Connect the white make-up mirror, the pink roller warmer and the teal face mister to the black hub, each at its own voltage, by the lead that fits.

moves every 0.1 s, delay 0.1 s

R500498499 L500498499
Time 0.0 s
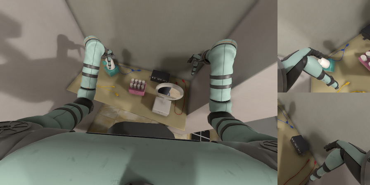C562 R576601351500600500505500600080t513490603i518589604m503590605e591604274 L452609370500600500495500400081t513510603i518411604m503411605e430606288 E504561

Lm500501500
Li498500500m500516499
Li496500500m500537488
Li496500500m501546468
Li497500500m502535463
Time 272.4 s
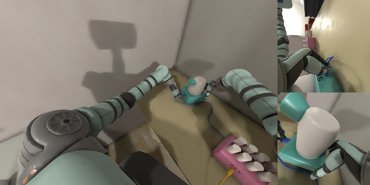C549 R592619348478597487512516598061t513491604i509592602m506537562e588566258 L556626348561579510484500599000t514470604i515456605m506462553e475593319 E535542

R495499497i507491504 L502497499
Ri508490504
R494499496i508489504 L503497499
R493499496i508489504 L504496499500498499500
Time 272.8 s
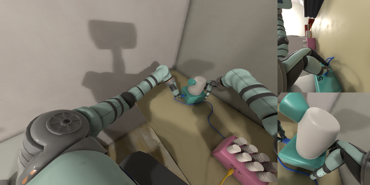C549 R592619348477597487512516598060t513491604i510591602m506537562e589566257 L556626348561579510484500599000t513470604i514457605m506462553e475593319 E535542

R492500496i509488505 L505496499
R490500496i509486505 L505496500500498499500
R490500496i510484506 L506496500500498499500
R489501496i510481507 L507496500500498499500
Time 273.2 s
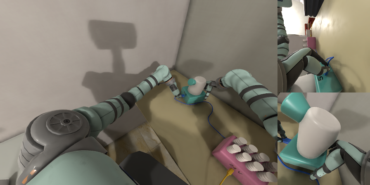C549 R591619348478597488514516598062t513491604i509594601m506537562e590567257 L557625348560579511482500598000t513470604i515457605m506462553e475593318 E535542

R489502496i511480507 L507497500500498499500
Ri512478507
Ri512476507
Ri512475507 L506497500
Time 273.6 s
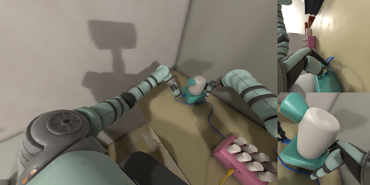C549 R592619348477597489515515598061t513491604i509593602m506537562e590567257 L557625348560579512480500598000t513470604i515457605m506462553e475593319 E535542

Ri513475507
Ri513474507
Ri513475507
Ri514475507 Lt503476489i504522488
R487503496 Lt503474488i504523487
R486504496i514476506 L507497501
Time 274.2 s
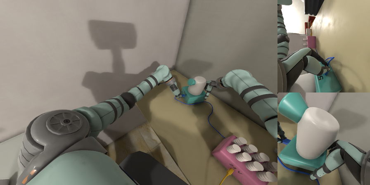C549 R592618348477597489515515598061t513491604i510592602m506537562e590567256 L557625348560579512480500598000t513470604i515457605m506462553e475593319 E535542

R485505495i514476506 L508497501i504523487
R484505495 L509498501501501499500i504524487
R484505496i515475506
R484505497 L510498501500500498500
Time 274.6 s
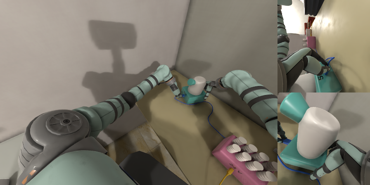C549 R592619347478597489516515598062t513491604i510594601m506537562e591568256 L557625348559580512482499598000t514470604i515457605m506462553e476593319 E535542

R484505497i517475507
hold
Ri519475507
Ri519475507
Ri519476507
hold
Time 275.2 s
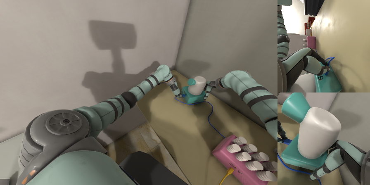C549 R591619347477597489517515597062t513491604i508594601m506537562e591568256 L558625348559580511482500598000t514470604i515458605m506462553e476592319 E535542

hold
hold
hold
hold
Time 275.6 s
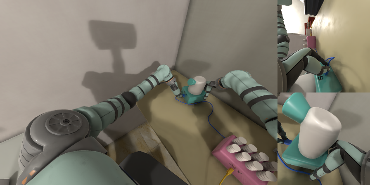C549 R591619348477597490517514598063t513491604i508597599m506537562e591568256 L558625348559580511481500598000t514470604i515458605m506462553e476592319 E535542

hold
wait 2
R488504497 L505498500t503469484i505527483
R491503497 L502498500t504467482i506530480
R494502497 L499498499t504466481i506531479
